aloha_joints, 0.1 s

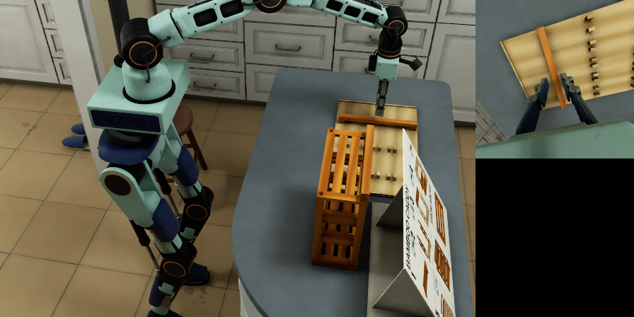R joints -24 68 -19 45 19 69 11, 685 193 88, 0 0 -100, -2 -100 0, 33. Torso joints 425. Base. Camera 577 -1245 1130, -17 72 -67, 98 20 -4
[-0.411, 1.195, -0.336, 0.777, 0.332, 1.208, 0.184, 0.24, 0.425, 0.000, 0.000, 0.000]

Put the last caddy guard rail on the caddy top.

[-0.409, 1.214, -0.332, 0.766, 0.332, 1.200, 0.178, 0.24, 0.425, 0.000, 0.000, 0.000]
